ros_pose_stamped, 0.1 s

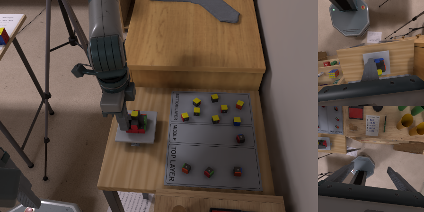R 421 -132 1197, 0 0 -100, 0 -100 0, 128. L 436 274 920, 0 0 -100, -8 100 0, 0. Base. Camera 648 -197 1603, -14 62 -77, 98 17 -5
right_pose: {position: {x: 0.4207, y: -0.1320, z: 1.1966}, orientation: {x: 1.000, y: 0.000, z: 0.000, w: 0.001}}
right_gripper: {position: 0.1280}
left_pose: {position: {x: 0.4362, y: 0.2737, z: 0.9203}, orientation: {x: -0.039, y: 0.999, z: -0.001, w: 0.002}}
left_gripper: {position: 0.0000}
base: {forward: 0.0000, left: 0.0000, turn_left: 0.000}

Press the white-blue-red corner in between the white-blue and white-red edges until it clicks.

right_pose: {position: {x: 0.4220, y: -0.1317, z: 1.1963}, orientation: {x: 1.000, y: 0.000, z: -0.001, w: 0.001}}
left_pose: {position: {x: 0.4362, y: 0.2740, z: 0.9234}, orientation: {x: -0.039, y: 0.999, z: -0.001, w: 0.001}}
left_gripper: {position: 0.0001}
base: {forward: 0.0001, left: -0.0001, turn_left: 0.000}
